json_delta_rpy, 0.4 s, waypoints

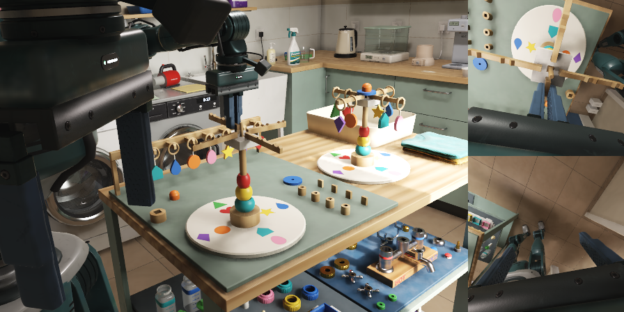R 339 -271 1237, 0 0 -100, 0 -100 0, 110. L 256 420 1113, -3 3 -100, -65 -76 0, 7. Base. Camera 488 -490 1372, -23 91 -34, 97 23 -5

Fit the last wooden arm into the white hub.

{"right": {"position": {"x": -0.2, "y": 1.2, "z": -0.2}}, "left": {"position": {"x": -1.9, "y": -0.5, "z": -12.0}, "rotation": {"roll": -1.0, "pitch": -1.5, "yaw": 0.0}, "grip": 0.00}, "base": {"forward": -0.2, "left": 0.1, "turn_left": 0.0}}
